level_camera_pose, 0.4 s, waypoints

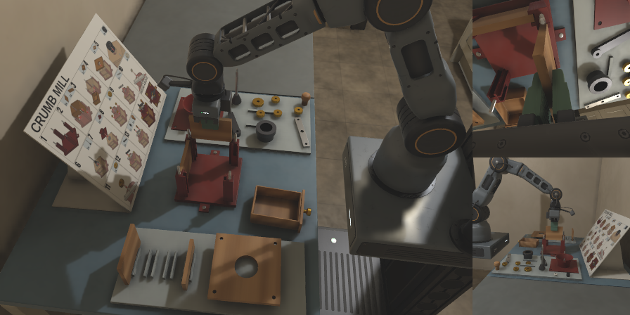R -49 624 631, 1 99 10, 12 -10 99, 7. Base. Camera 782, 1 77 64, 100 -2 0
R488656408501599510512490599007 B500500500

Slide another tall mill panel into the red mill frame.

R488657410499600500511500599000
